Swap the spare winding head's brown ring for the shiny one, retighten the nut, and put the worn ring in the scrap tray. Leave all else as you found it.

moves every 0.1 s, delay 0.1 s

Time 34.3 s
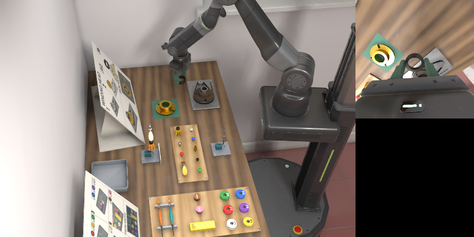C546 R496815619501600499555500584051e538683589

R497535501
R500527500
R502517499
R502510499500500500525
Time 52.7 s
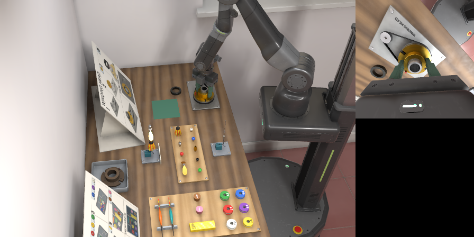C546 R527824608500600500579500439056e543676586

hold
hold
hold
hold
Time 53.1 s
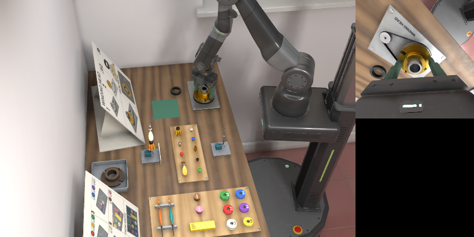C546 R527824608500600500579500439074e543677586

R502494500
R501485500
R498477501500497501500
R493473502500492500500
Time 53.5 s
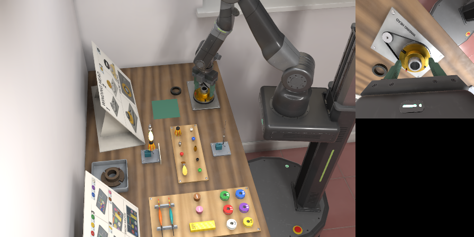C546 R527818608500600500581500441074e547672585

R481477507500486500500
R466486512500478500500
R455495516500470500500
R449500518500466500500
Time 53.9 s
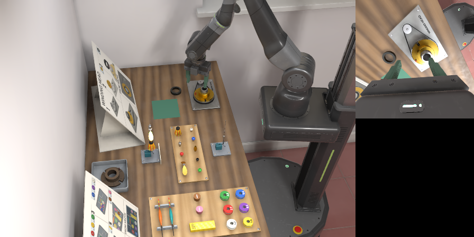C546 R513812613500600500595500469074e548672585

R452507517500467500500
R460516515500471501500
R473521510500477501500
R487520505501485501500
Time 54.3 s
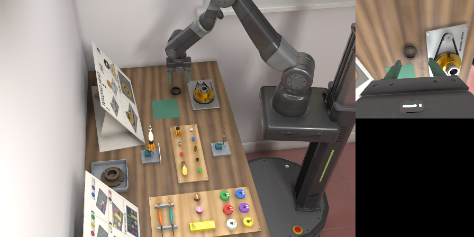C546 R495818619501600499599499512074e537683589

R497514501501492501500
hold
hold
hold
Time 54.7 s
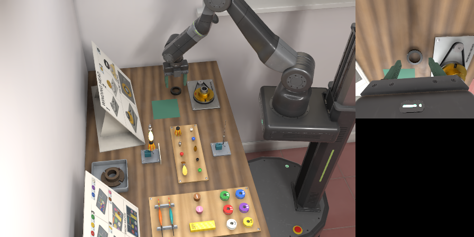C546 R494822620500600500598500519074e535685590

R501508499
R501517499
R500519499
R500515499
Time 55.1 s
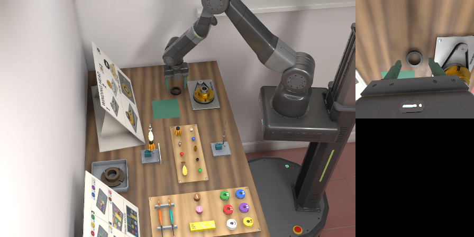C546 R494828620500600500598500519074e532689591

R501510499
R502507499
R501504499
hold
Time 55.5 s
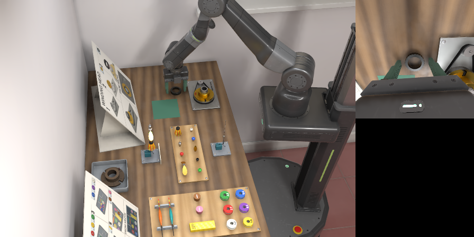C546 R494831620500600500598500519074e530692591

hold
R501499500500500500460
R501499500500500500460
R501499499500500500460
R501499499500500500460
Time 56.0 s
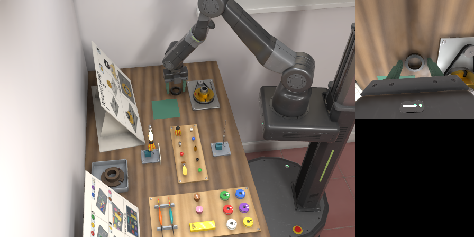C546 R494831620500600500598500519051e530692591

R501499499500500500490
R501499500500500500490
R501499500500500500490
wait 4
R501487499500497500500
R503473498500493500500
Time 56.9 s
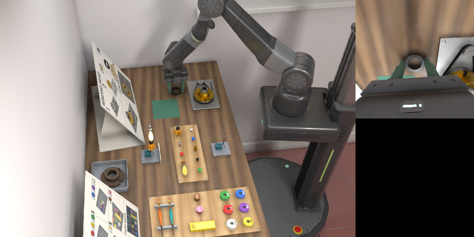C546 R494831620500600500598500520051e531691591

R511459496500484500500
R521454492500475500500
R536463487500469500500
R550479482500466500500
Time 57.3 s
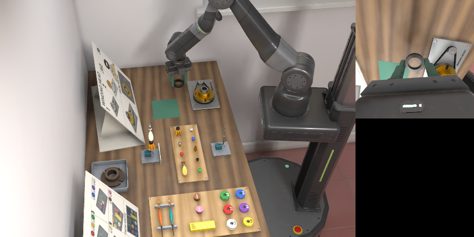C546 R501814617500600500588500547051e544676587

R555492480500467500500
R552499480500470500500
R539505485500478499500
R525509491499487499500
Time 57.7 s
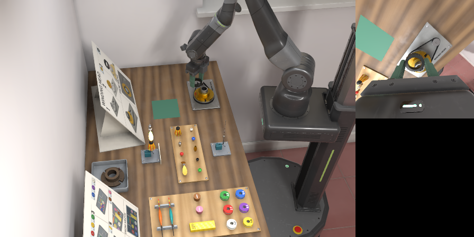C546 R523811609499600500558500582051e552668583

R512507496499494500500
hold
hold
hold
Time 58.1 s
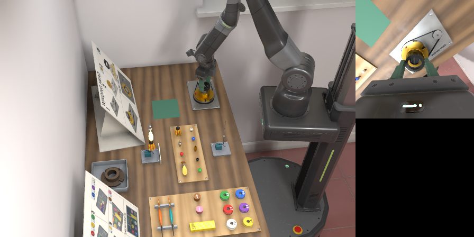C546 R527813608500600499551501586051e552669584

R500504500
R500509500
R500511500501500500500
R500510500501504500500
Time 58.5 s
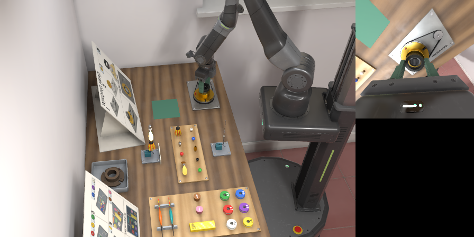C546 R527817608500600500551500586051e549671585

R501506499500525500500
R500502500500547500500
R500502500500558500500
R500502500500560500500
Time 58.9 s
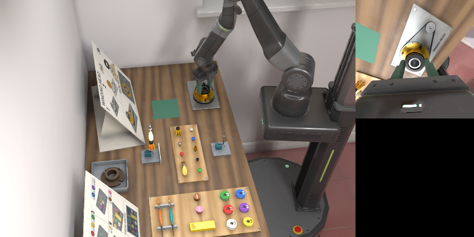C546 R527818608500600500590500544051e548672585

R500502500500560500500
R501502500500560500500
R501502500500561500500
R501502500501561500500
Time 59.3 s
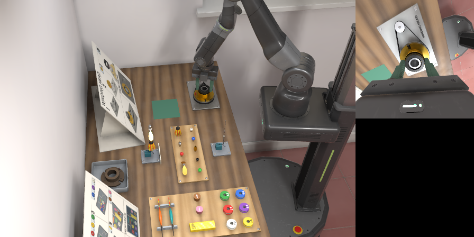C546 R527818608500600500591500458051e548672585

R501502500501560500500
R501502500500560500500
R501502500500560500500
R501502500500560500500
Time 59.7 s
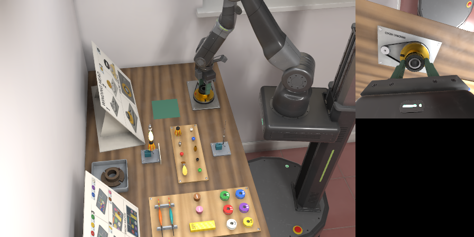C546 R527818608500600500524500403051e548672585

R501502500500560500500
R501502500500560500500
R501502500500560500500
R501502500500561500500
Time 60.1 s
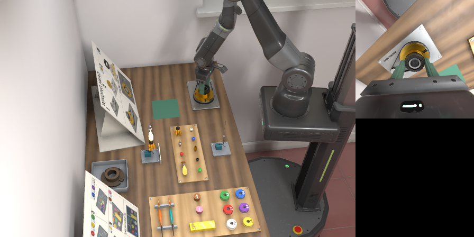C546 R527818608500600500439500421051e548672585

R501502500500561500500
R501502500500560500500
R501502500500560500500
R501502500500560500500
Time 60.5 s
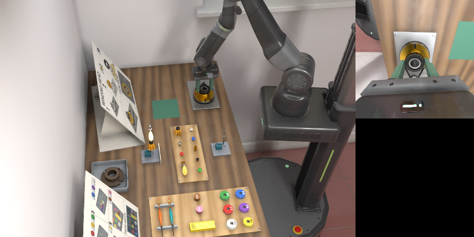C546 R527818608500600500400500498051e547672585

R501502500500560500500
R501502499500560500500
R501502500500560500500
R501502500500560500500
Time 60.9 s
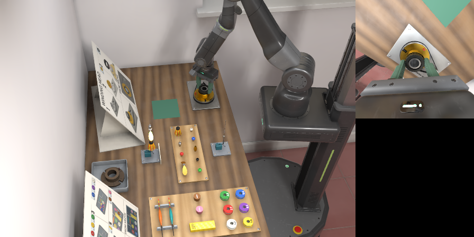C546 R527818608500600500436500577051e547672585

R501502500500560500500
R500502500500556500500
R500502500500536500500
hold
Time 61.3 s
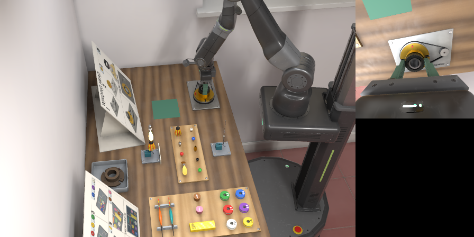C546 R527818608500600500505500600051e547672585

hold
R501501499500501500500
hold
hold
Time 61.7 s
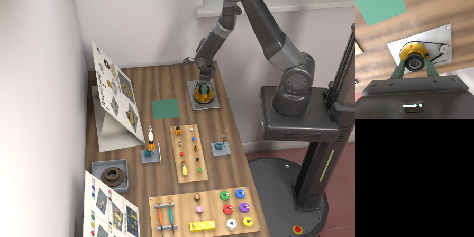C546 R527818608500600500507500600051e547672585

R501502500500500500510
hold
hold
hold
R500499499500496500500
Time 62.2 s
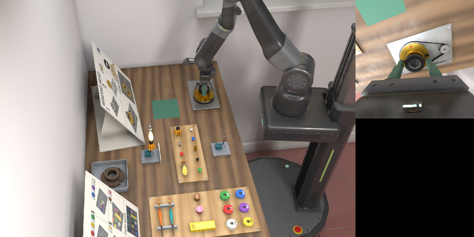C546 R527819608500600500507500600061e547673585

R501498499500475500500
R501499500500453500500
R501499500500443500500
R501499500500441500500
